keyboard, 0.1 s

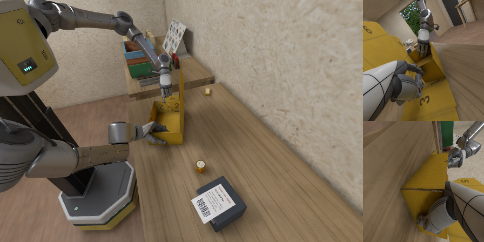R -111 584 517, 71 70 -7, 7 3 100, 3, tips 17 42 133, 25 62 134, 8 62 134, -11 63 131. L -127 571 832, 4 97 -24, -17 24 96, 0, tips 27 -85 102, 31 -117 131, 6 -43 70, -11 -41 63. Base. Camera 614, -4 67 74, 100 6 0

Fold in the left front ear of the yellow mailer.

R> x3 L> a6 f1 s12
